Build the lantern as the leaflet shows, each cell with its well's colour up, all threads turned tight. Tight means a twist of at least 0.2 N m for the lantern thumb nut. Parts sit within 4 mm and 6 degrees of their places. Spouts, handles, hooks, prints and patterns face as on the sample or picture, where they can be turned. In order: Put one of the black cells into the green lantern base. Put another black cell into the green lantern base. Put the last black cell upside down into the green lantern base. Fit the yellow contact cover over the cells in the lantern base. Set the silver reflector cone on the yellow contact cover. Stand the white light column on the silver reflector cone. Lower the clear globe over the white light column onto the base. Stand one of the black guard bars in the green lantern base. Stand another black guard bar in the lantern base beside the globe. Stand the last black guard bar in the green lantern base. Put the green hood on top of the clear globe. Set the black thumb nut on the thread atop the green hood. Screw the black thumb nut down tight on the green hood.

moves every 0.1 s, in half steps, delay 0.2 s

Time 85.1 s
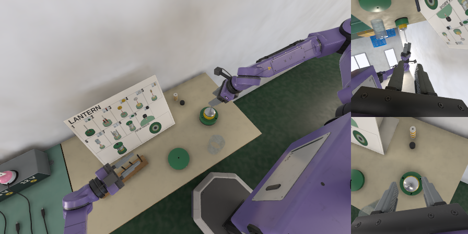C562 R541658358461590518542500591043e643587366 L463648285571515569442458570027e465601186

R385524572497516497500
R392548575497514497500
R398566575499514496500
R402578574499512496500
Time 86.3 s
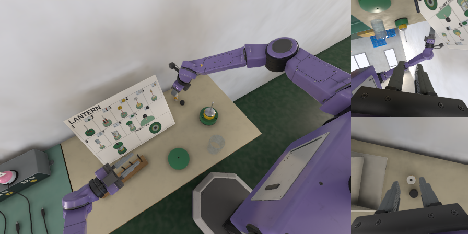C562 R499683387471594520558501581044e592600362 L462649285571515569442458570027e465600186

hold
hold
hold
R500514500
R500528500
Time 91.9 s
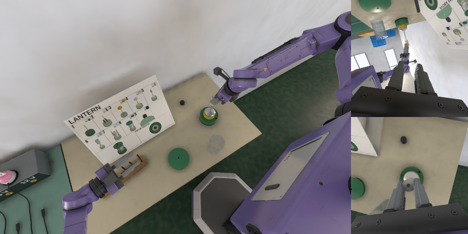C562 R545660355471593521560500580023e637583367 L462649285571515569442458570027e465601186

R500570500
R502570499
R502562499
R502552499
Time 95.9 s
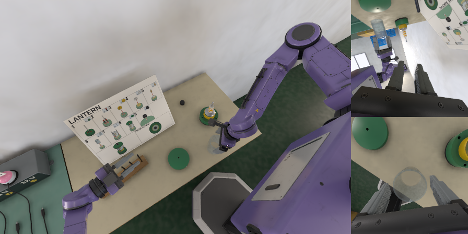C562 R547682311479598505524500597088e606592367 L462649285571515569442458570027e465601186

hold
R500502500500500500479
hold
hold
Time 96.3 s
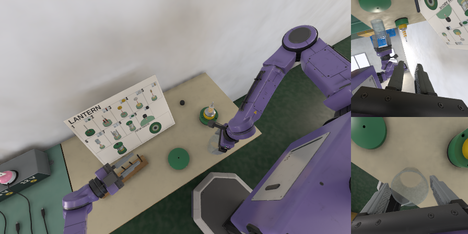C562 R547684311479598505524500597085e605594367 L462649285571515569442458570027e465601186

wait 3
R500476500
R501448504
R498414517500504500500
R498396538500510500500
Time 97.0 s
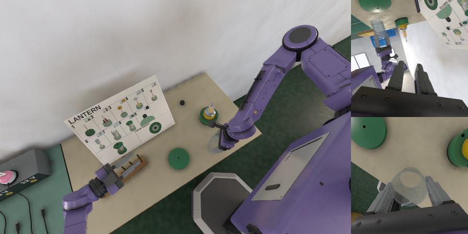C562 R547683311479598505524500597070e605594367 L462649285571515569442458570027e465601186

R494392564500516500500
R494396585500522500500
R491402600500526500500
R492406608500528500500
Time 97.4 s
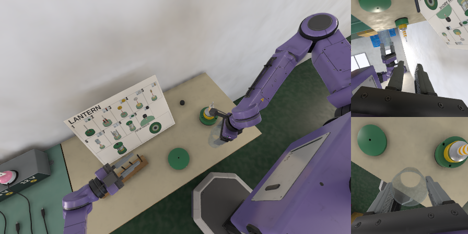C562 R546668317479598506529500596070e612585368 L462649285571515569442458570027e465601186

R492408610500528500500
R492408610500528500500e566478493
R492408610500528500500
R494418609500528500500
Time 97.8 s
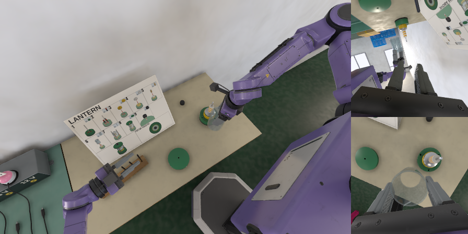C562 R545653333480598509543500590070e626578368 L462649285571515569442458570027e465601186

R496460600500526500500
R496510586502522499500
R497566557
R498600532
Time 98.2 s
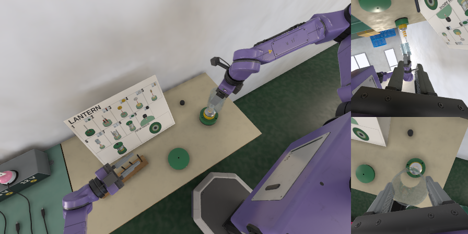C562 R544642350482598512556501583070e634576366 L463649285571515569442458570027e465601186

R499604511
R501588502501502502500
R501556498
hold
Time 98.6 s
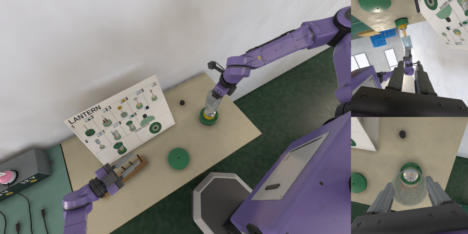C562 R544656356483598513559500580070e633580367 L462649285571515569442458570027e465601186

hold
hold
hold
hold
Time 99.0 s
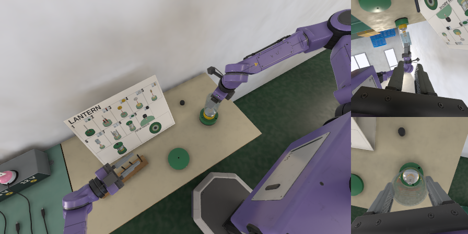C562 R544661355482597513560500580070e632583368 L462649285571515569442458570027e465601186

R500514500
R501530502
R501544502
R501548502
R500546500
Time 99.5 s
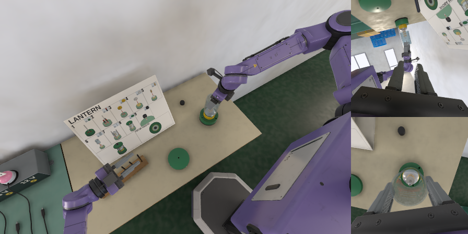C562 R544664356482597513560500580070e631584368 L462649285571515569442458570027e465601186

R500544500
R499540498
R499534498
R500524500
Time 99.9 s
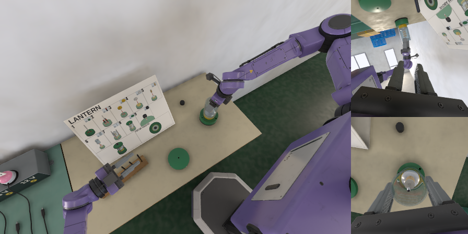C562 R544671356482597513560500580070e629586369 L462649285571515569442458570027e465601186

hold
hold
hold
R500502500500498500512
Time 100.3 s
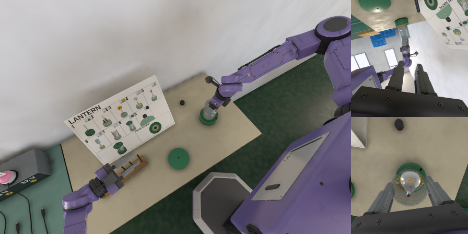C562 R544675356482597513560500580071e628588369 L462649285571515569442458570027e465601186

hold
hold
hold
R502496499 L500500500
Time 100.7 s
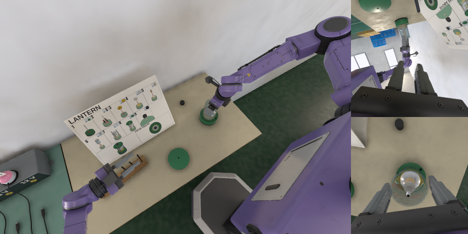C562 R544675356482597513559500580082e628588369 L462649285571515569442458570027e465601186

R502476499 L499502504496500507500
R502452499 L498506509487502514500
R502420499 L495512514480504524500
R508398498 L494514516473506532507
R530396504502500501500 L491518519471508537500
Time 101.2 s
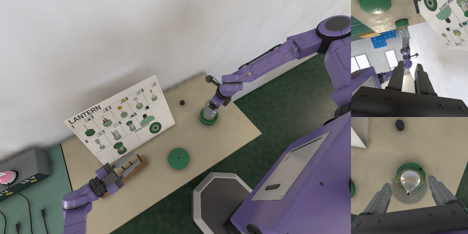C562 R544673356482597513559500581082e629587369 L462649286571519568443458571027e465600187

R559410513503500505500 L491516519469508537500
R587440522507500511500 L489516520469508537500
R601468529510498514500 L491516519467506540500
R595486524510498514500 L490516517467506540500
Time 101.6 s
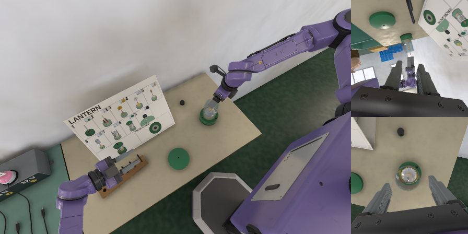C562 R547657356481597514559500581082e637581367 L461652288568540561454460579034e464598188

R576494519509498512500 L490516517467506540500e491482527
R546498510 L487516514469506539500e489484528
L487516512469508539500
R507500502 L487514512469508539500
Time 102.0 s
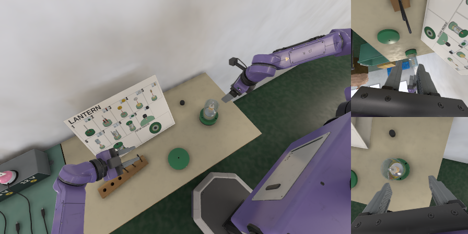C562 R562653360473595519559500581082e658586360 L460654291559564549465465587034e463594192

L488514509467508540500
L488512507467506540500
L489510507467506540500
L489510505467506540500
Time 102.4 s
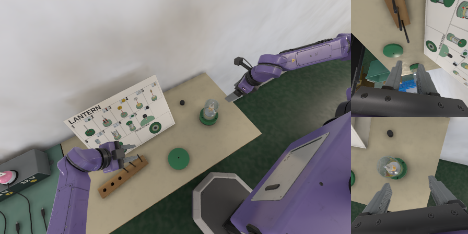C562 R565653361472594520558500581082e663588357 L458657293546582535475474593034e461591198

L488510503467508538500
L488512503469508537500
L490514503469508537500
L490518503469508539500
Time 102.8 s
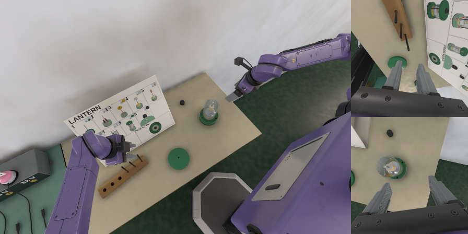C562 R565653361472594520558500581082e663588357 L456658294527594518483486598034e460586205

L490526503471506537500
L492538500477504529500
L494546502484502519500
L498540501
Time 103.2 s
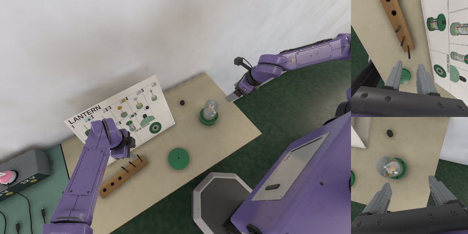C562 R565653361472594520558500581082e663588358 L455661294508600501488500599034e460582214

hold
hold
hold
hold
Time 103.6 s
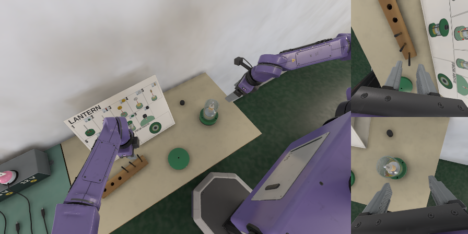C562 R565653361472594520558500581082e663588358 L454667294500600494489506599034e461582220

L500512500500500500483
L498526499
L498540499
L498544499502500499500
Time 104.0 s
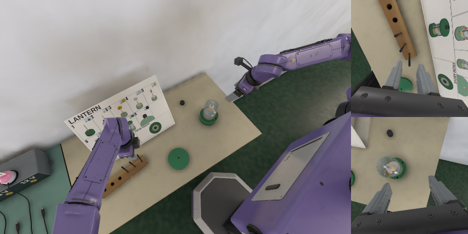C562 R565653361472594520558500581082e663588358 L454668294500600494489506599032e461583220

L500544500
L500538500
L500526500
hold
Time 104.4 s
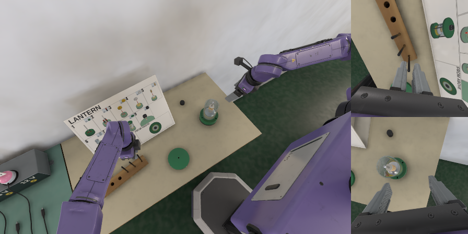C562 R565653361472594520558500581082e663588357 L454674294500600494489506599017e460585221

hold
L500502500500502500483
hold
hold
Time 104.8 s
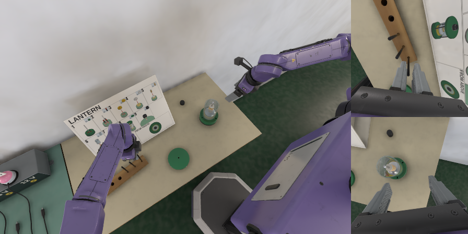C562 R565653361472594520558500581082e663588357 L454678294500600495489505599017e460587222

hold
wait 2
L500472500
L505444505500498500500
L526422526
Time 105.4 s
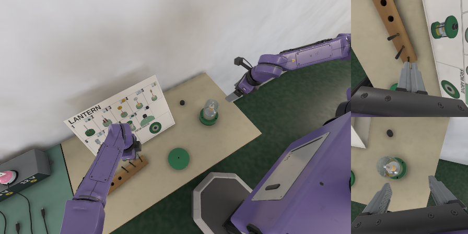C562 R565653361472594520558500581082e663588358 L454678294500600495490505599004e460587222

L554418548500496500500
L581434571502494499500
L599454585502492499500
L610470595502492499500
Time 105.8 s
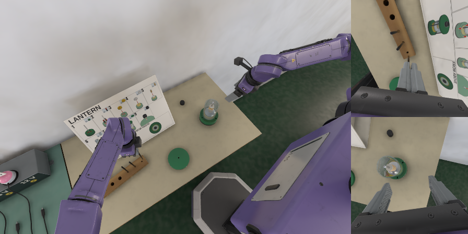C562 R565653360472594520558500581082e663588358 L456668297500600495489505599004e461583222

L617478595502490499500
L618480595504490499500
L620482594504490501500
L622486592504490501500
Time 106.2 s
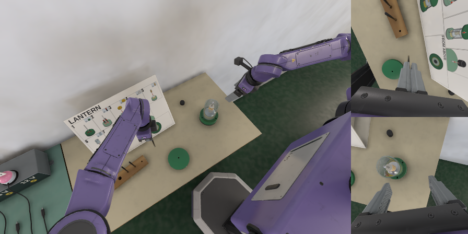C562 R565653361472594520558500581082e663588358 L473662311500600495485505599004e464580234

L624490591504492501500
L625494589504490499500
L627496586504490499500
L628500584504490499500
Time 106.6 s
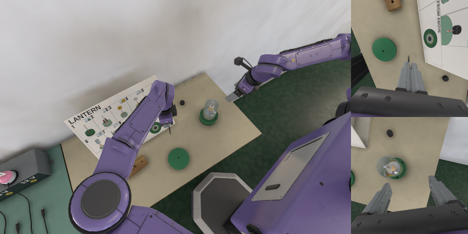C562 R565653361472594520558500581082e663588358 L491659325499600497479503598004e470580249

L629502581504490499500
L629514579504492499500
L623526573504492499500
L603538559
